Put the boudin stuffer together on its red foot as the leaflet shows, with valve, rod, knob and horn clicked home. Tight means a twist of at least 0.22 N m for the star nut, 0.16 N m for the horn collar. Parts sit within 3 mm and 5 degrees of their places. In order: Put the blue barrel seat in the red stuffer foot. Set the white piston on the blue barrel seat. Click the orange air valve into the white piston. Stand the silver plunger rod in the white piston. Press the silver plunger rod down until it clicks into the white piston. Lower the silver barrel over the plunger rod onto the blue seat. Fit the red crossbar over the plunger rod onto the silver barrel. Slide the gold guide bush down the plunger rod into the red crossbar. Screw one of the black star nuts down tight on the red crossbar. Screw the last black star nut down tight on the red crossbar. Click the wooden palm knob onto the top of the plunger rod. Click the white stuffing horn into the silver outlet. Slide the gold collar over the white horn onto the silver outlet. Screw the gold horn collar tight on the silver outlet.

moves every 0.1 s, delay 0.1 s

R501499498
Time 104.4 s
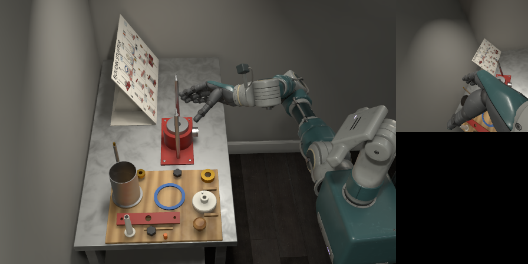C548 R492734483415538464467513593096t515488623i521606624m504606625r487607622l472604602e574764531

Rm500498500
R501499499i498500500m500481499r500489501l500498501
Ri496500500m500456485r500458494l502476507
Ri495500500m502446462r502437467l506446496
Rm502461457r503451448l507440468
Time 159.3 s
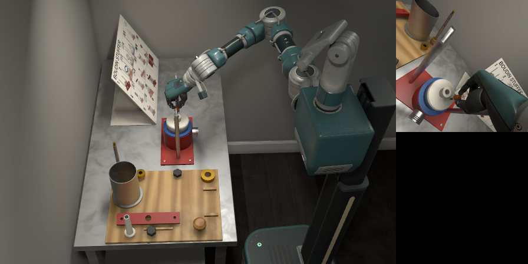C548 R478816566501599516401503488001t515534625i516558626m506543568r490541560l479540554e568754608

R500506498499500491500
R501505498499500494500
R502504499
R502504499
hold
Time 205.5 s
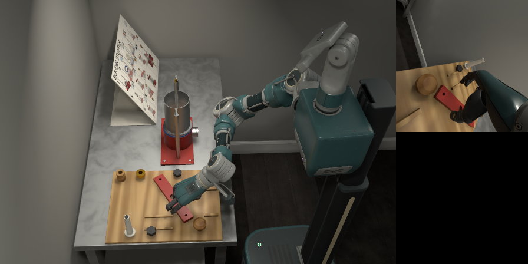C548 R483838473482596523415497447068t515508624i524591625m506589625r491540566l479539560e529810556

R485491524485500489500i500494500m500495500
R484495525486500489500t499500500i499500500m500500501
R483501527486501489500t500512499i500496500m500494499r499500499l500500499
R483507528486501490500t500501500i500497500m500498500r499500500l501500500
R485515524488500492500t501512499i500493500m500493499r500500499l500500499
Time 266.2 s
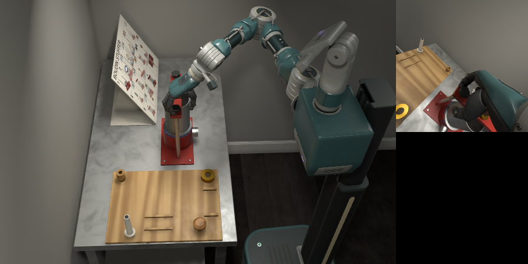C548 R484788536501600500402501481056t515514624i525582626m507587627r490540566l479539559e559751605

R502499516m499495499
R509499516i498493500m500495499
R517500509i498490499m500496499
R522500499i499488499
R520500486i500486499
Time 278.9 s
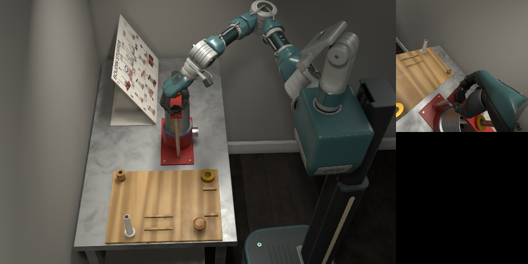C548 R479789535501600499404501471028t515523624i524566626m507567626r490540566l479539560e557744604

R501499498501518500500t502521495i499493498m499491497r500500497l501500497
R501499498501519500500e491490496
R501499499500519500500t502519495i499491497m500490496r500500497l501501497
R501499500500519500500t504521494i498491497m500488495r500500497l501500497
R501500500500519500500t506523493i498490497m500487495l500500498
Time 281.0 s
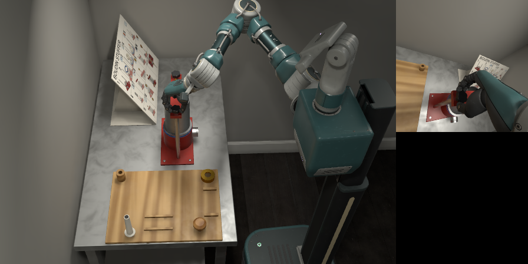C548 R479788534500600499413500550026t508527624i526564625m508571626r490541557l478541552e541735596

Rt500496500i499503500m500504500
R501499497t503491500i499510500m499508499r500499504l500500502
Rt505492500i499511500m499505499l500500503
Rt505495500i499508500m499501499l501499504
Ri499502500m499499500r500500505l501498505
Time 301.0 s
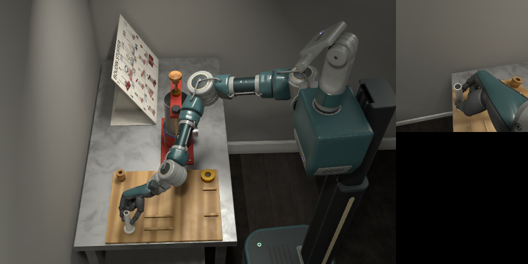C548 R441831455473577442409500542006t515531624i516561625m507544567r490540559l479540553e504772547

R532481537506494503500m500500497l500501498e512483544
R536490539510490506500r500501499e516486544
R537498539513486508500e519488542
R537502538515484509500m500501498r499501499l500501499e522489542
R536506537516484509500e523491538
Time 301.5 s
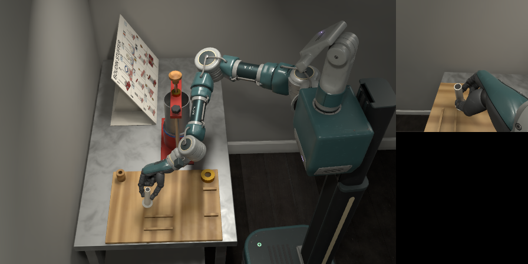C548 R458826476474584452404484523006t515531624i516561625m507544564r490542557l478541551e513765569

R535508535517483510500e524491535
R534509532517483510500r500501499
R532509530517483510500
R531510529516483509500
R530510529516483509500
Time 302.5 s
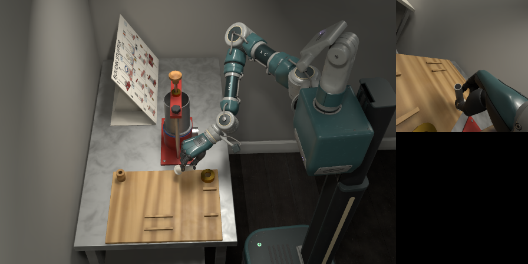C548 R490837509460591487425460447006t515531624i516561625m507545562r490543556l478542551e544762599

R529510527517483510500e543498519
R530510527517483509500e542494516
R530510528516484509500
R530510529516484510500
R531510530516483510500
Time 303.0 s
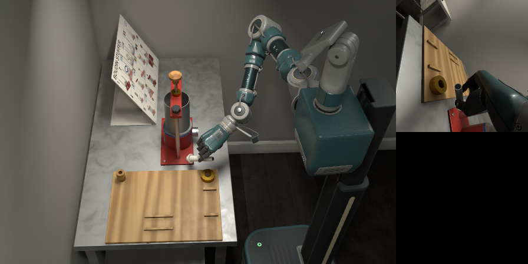C548 R505842525446584500452470417006t515531624i516561625m507545562r490543556l478542551e566759607

R532509532517483510500
R532508534517483510500
R532507535516484509500e541479501
R530506536515485508500e532475499
R527503539514486508500e521471497
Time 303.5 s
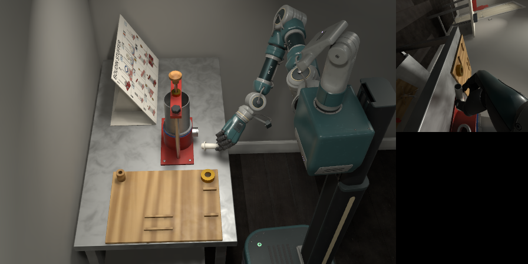C548 R521845544432573505483491402006t515531624i516561625m507545562r490543556l478542551e587749609

R522501543513487508500
R506499535511489507500
R487498522508491505500
R477498509505495503500
R478499502
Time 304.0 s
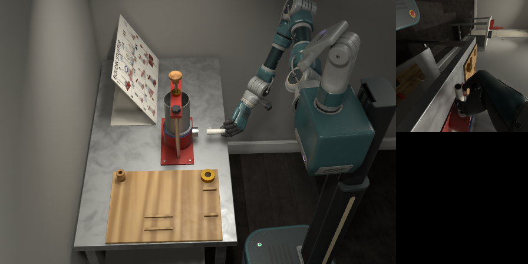C548 R521845559424565504501508400006t515531624i516561625m507545562r490543556l478542551e590741608

R486499499501500500500
hold
hold
hold
R500500498
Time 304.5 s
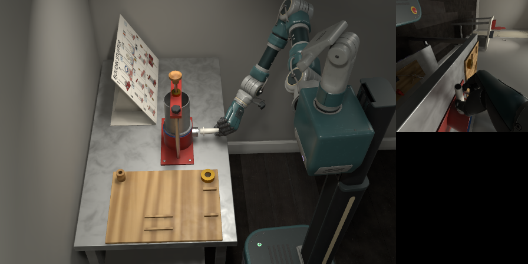C548 R518845560424565505501508400006t515531624i516561625m507545562r490543556l478542551e588742608

hold
hold
Rt503518495
hold
hold
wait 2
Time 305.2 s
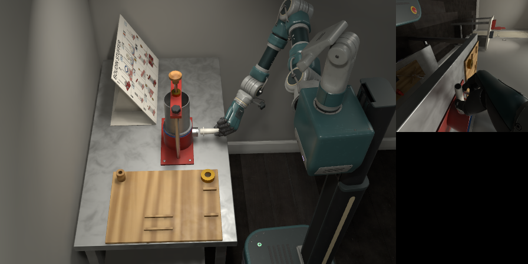C548 R517845559424565505501508400006t516532624i516561625m507545562r490543556l478542551e588742609

hold
R498501497500499501500
R496501497500499502500
R494500497
R494500498500500501500
R494500499
R494500499
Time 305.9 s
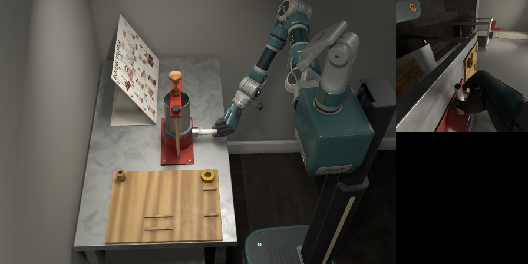C548 R515845559422563504502508400006t516532624i516561625m507545562r490543556l478542551e586744609

hold
hold
hold
R500499498t503525490i504475489m500500501
R497499498t504530487i506471486
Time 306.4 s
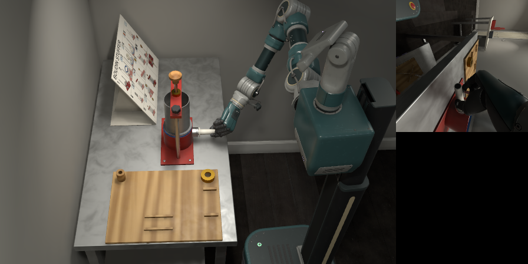C548 R513845559422563504502508400006t516532624i516561625m507545562r490543556l478542551e586744609

R495500499i505470486
R495500499
R494500499m500500499
R492500498
R491500498
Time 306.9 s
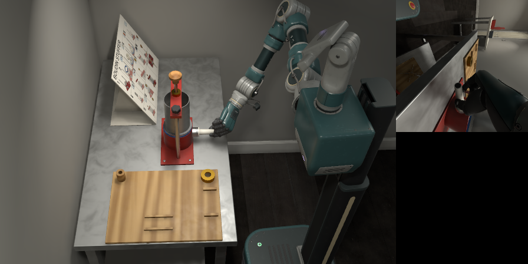C548 R512845559423563504502508400005t517533624i515561625m507545563r490543556l478542551e585745609

R489499499
R487499499
R486499499
R484500499
R482500499
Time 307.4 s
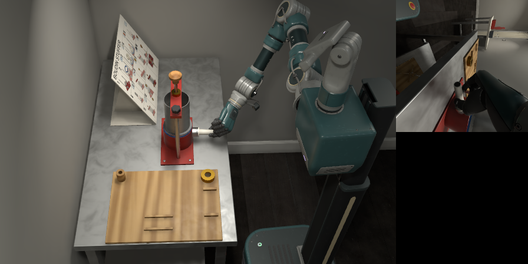C548 R512845558423564504502508400005t519533624i515561625m507545562r490543556l478542551e584745609

R499501499500500500500 B500500500
R500501499500500501500
hold
hold
hold
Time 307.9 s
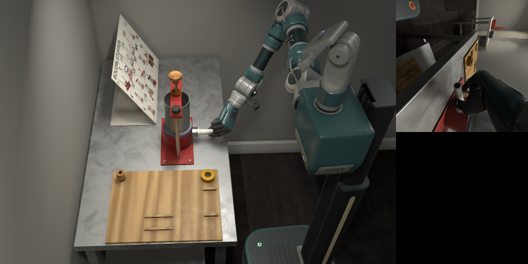C548 R512845559423564504502508400006t518532624i516560625m507545562r490543556l478542551e585744609

hold
R498501499500500501500t501522492i504479491
Rt500507498i501494498
Rt500499500i500501500
Rt500499500i500501500
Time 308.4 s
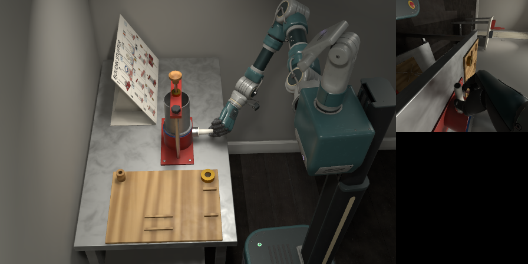C548 R512845559422563503502508400008t518530624i516561625m507545562r490543556l478542551e585744609

Rt500498500i500501500
Rt500498500i500502500
Rt499494500i499506500m500500502r500499502l500499501
Rt498492500i499510500m500500504r500499504l500498504
Rt498494500i500507500m500499506r500498507l501497504
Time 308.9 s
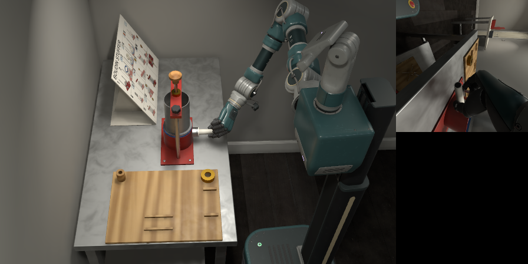C548 R511845559422563503502508400018t518524624i515568625m507544564r490542558l478541552e585745609

Rt498497500m499500506r500499506l501499505
R501498498i500501500m499500506
R501488498t499500500m500500505r500500502l500500503
R498477496500501500500t499498500i500503500m500500502r500500502
R489473486498504500500t499492500i500508500m500500502r500500502l500500502
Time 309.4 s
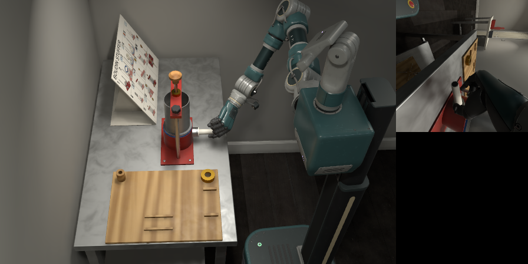C548 R511840558422563504502508400023t515521624i515573625m506544573r490540564l478539558e587741609

R480476476495507501500t500487500i500513500
R480485477494509501500t500488500i500512500l501500501
R486494482494508500500i500507500m500500501
R491498485494508500500
R492499484495508500500
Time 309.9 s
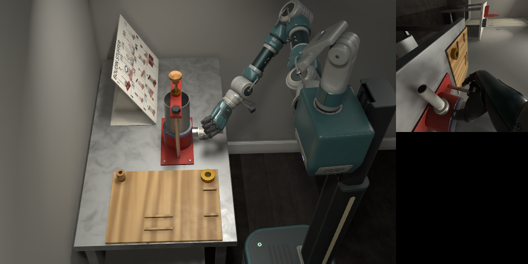C548 R502833549423563509487498401044t515507624i515587625m506544574r490541566l479539560e588749609

R491499484495509499500
R488499481493512498500
R485498478491516497500
R483498476490519495500
R484499475489521493500
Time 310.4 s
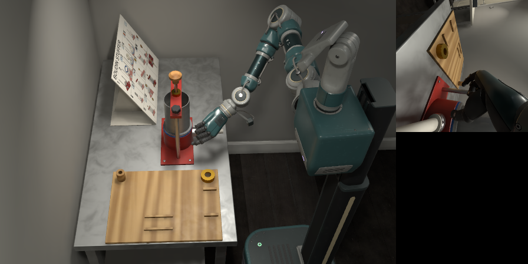C548 R496833540429568518463486408044t515507624i515587625m506544574r490541566l479539560e576755609

R486499474489520490500
R488498474489519488500
R490497475489517486500
R493496475488516484500
R497494476488513482500
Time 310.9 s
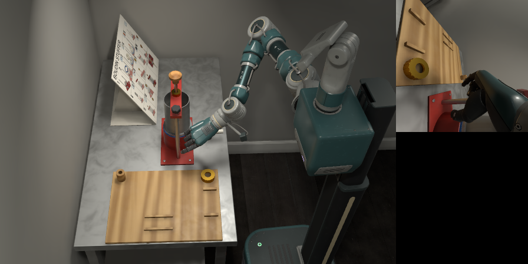C548 R490833528455586522432482429044t515507624i515587625m506544574r490541566l479539560e558764605

R501493477487511481500
R505493480486509481500
R509492482486507481500
R513491485485504481500
R515491487484503481500
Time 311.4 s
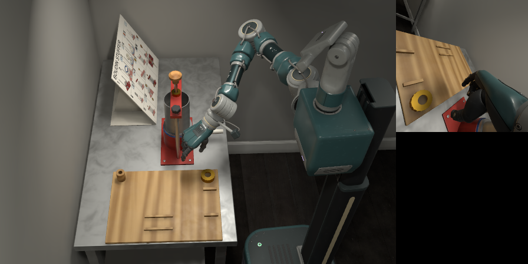C548 R494830517490599503418493444044t515507624i515587625m506544574r490541566l479539560e552763602

R518494489482502481500
R520499490481500482500
R518508493481499484500
R514519495480498485500
R509528498481498487500
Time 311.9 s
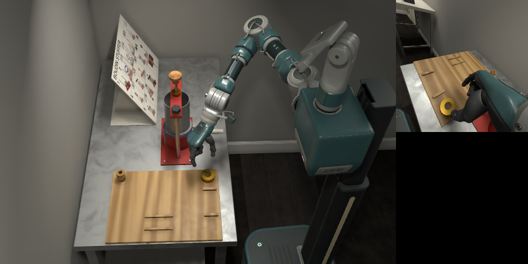C548 R504832511521593470417500444044t515507624i515587625m506544574r490541566l479539560e557761604

R503533500484499490500
R501530500490500494500
R501523499495500497500
R502513498
hold
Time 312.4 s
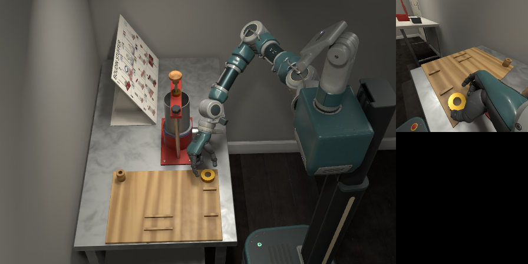C548 R505845511530584455418499443044t515507624i515587625m506544574r490541566l479539560e554766603

R501500498
hold
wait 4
R502499498
hold
hold
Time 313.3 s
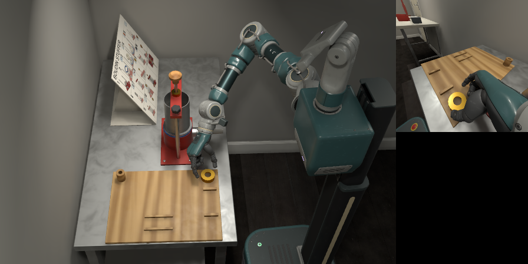C548 R505845511530584455418499443044t515507624i515587625m506544574r490541566l479539560e554766603

R502500499
R504506498
R506513497501500499500t500504500i500498500
R505516497t500506500i500495500
R503513498
R502507499t500504500i500495500
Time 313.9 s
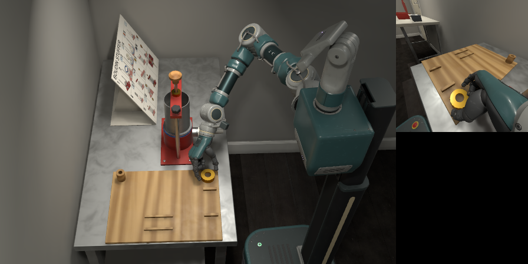C548 R507851511531584456418501443038t515511624i515584625m506544574r490541566l479539560e553769602

Rt500503500i500495500
Rt500503500i500495500
R501499498t500503500i500495500
Rt500504500i500495500
Rt500501500i500499500
Rt501508499i501492499m500500499r500500499l500500499
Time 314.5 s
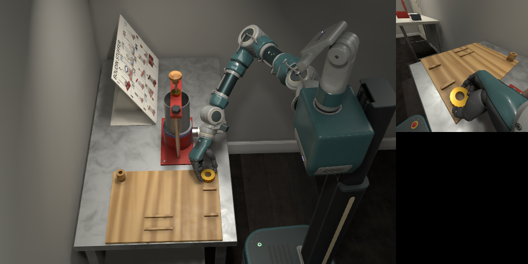C548 R507852511531584456418501443030t515516624i515577625m506544574r490541565l479539559e552769602

Rt501516497i501484497m500500497r500500497l500500497
Rt501520496i502480496
Rm500500497r500500497l501500497
R501498498t502521496i503478495m500500497r500500497
R501488499m500500497l501501498
R503477500501499502500m500500497r500500497l500501498
R510471508503496509500
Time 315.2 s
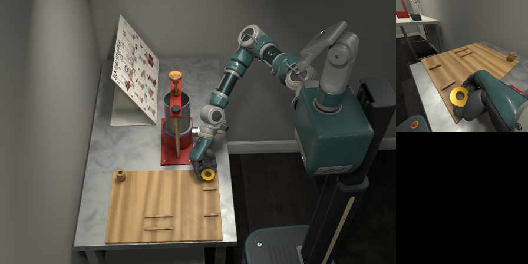C548 R507849511531584456418501443028t515517624i515576625m506544569r490540561l479540555e554767603

R518472518506493515500m500500497r500501497l500500498
R523481523508492519500
R525490523509491521500m500500497r500501498l500501498
R524497521509491521500
R523500519509491521500
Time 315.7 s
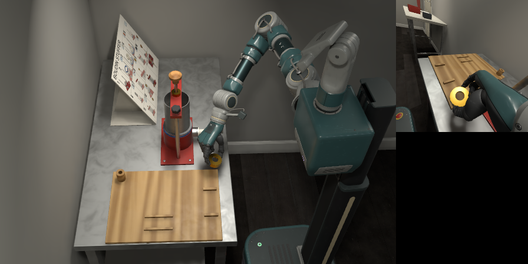C548 R516840522508595470428485432028t515517624i515576625m506544564r490541557l479541552e574756609

R523502517509491521500m500501498r499501499l500501499
R523502516509491521500
R523502515508491521500
R523503514508491521500
R524504513509491521500e539498496
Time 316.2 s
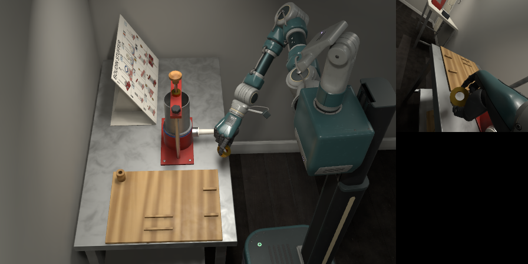C548 R526840533475595483449472418029t515517624i515576625m506545562r490542556l478542551e592749609

R523504514509491521500
R522504516509491521500
R522505520509491520500
R518505523509491521500
R515505526509491521500
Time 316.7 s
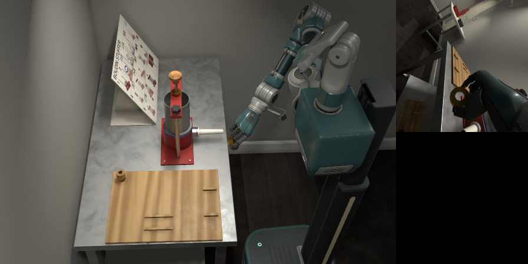C548 R536842543442581491475472407029t515517624i515576625m506545562r490542556l478542551e608746606

R510506530509491521500
R503507532508492520500
R491507527507493517500e488508504
R482506519506494513500e477508507
R479503509504497508500e474505507
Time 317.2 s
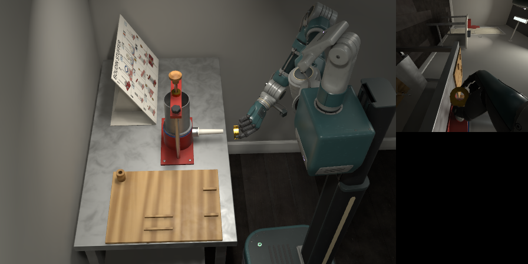C548 R536844558418557490498481402029t516517624i515576625m506545562r490542556l478542551e606748606

R482501502501499503500e479503505
R490499499e487499503
R496499498
hold
hold
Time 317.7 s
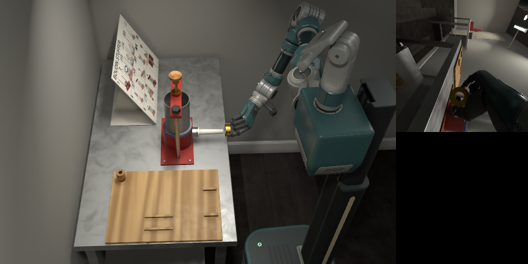C548 R530844560416553490501483402029t516517624i515576625m506545562r490542556l478542551e600748608

hold
hold
hold
R500500500
R499500500
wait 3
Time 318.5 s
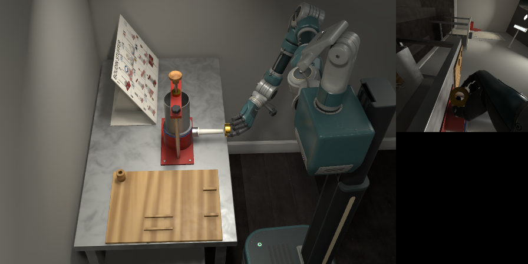C548 R530845560416553490501483402029t516517624i515576625m506545562r490542556l478542551e600748608

R496502499
R491503498
R487502498e484504502
R485501498e482503502
R482500498e482502502
R478499498501500501500e482502502
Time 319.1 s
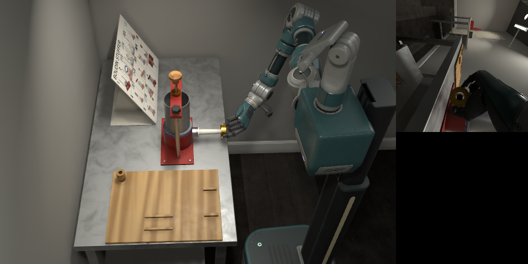C548 R524846559416553490501483402029t516517624i515576625m506545562r490542556l478542551e593750609

R474499498e479503501
R472500498
R474500498
R478499499
R483499499500500500500
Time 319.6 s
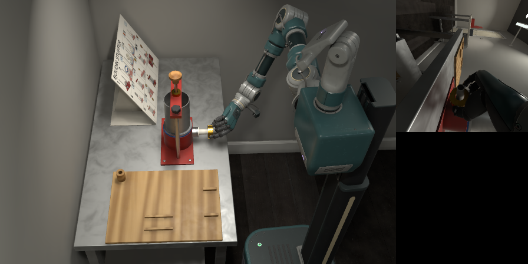C548 R510846559416553490501483401029t516517624i515576625m506545562r490542556l478542551e584752609

R487499498
R493499498
hold
hold
hold
hold
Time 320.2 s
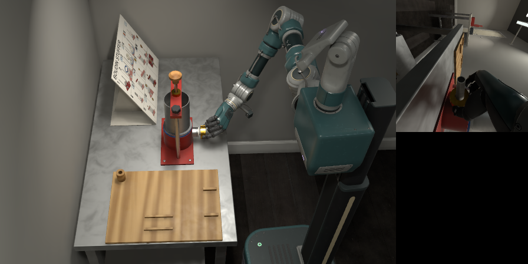C548 R505846559416553490501483401029t516517624i515576625m506545562r490542556l478542551e582753609

R500500499
R498499500
R496499501
R495499500
R495499499
R495499499
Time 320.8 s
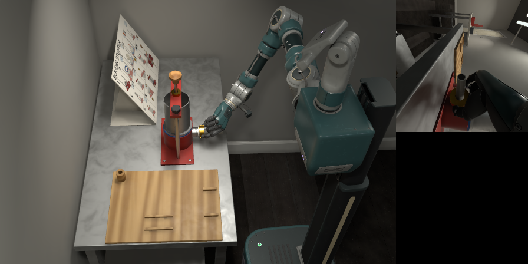C548 R504846559416553490501483401029t516517624i515576625m506545562r490542556l478542551e581754609

R496499499
R496499499
R495499499
R500499499t500521496r500501500
hold
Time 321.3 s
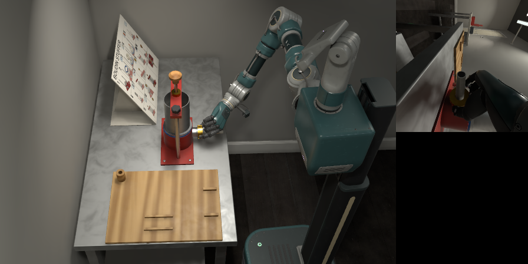C548 R502845559416553490501483401029t516516624i516576625m506545562r490542556l478542551e580754609

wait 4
Rt500520496i502480496
R500500499t500510499i501490499
Rt500499500i499500500
Ri500501500
Rt500499500i500501500
Rt500498500i500502500
Rt500497500i500503500
hold
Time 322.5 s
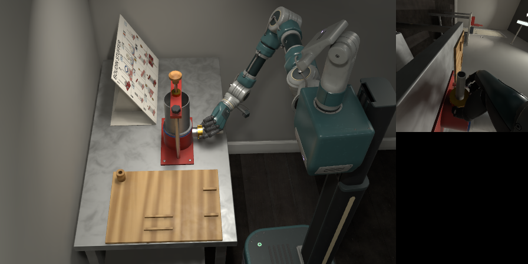C548 R502846559416553490501483401035t516512624i515580625m506545562r490543556l478542551e580754609

Rm500499504r500498503l500499503
Rm500498507r500497504
Rt499501500m500498508r500498506l501498506
R501499499502499497500m500500506r500500504l500499503
R500499498505499492500m500501505r500500502l500500503
R500499498507499487500r500500502l500500502
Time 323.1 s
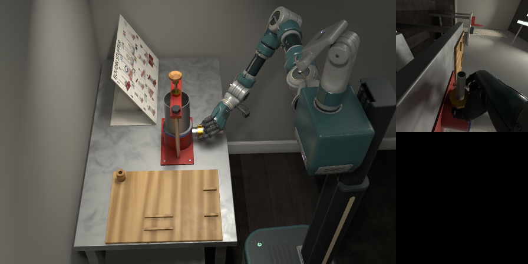C548 R502846559418556490502485401035t515512624i516581625m506543571r490540562l478540556e581753609

R500499497508499485500r500500502
R500499498508499485500r500500502
R499500498508499485500r500500502l501500501
R499497501506500489500
R499492506503500494500
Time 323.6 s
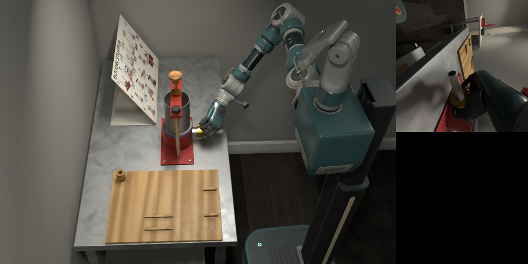C548 R502846559434575498501499400035t515512624i516581625m506544574r490540565l478540559e581750609

R500486510501500498500l500499501
R500483513i499500500
R500484517i499497500e508486499
R500489522i500494500
R499496525i501492500
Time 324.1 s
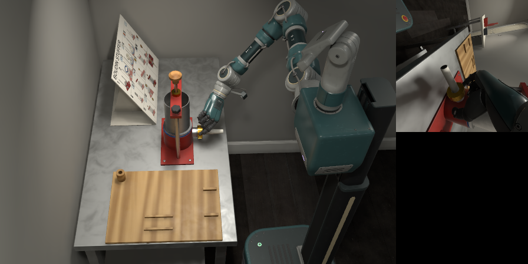C548 R502839565437577499501500400038t515512624i514588625m506544574r490540566l478539560e585743609

R499501527i502489500
R499499516i503485501
R499491494i504482501
R500486469i501495500
R502494456i500503500
